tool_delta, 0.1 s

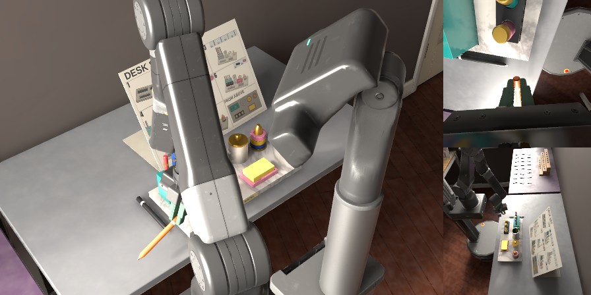R -124 1042 906, -24 97 -9, 78 13 -62, 11. Base. Camera 1926, -1 67 74, 100 2 0

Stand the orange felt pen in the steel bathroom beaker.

R516486454512515475489 B500500500
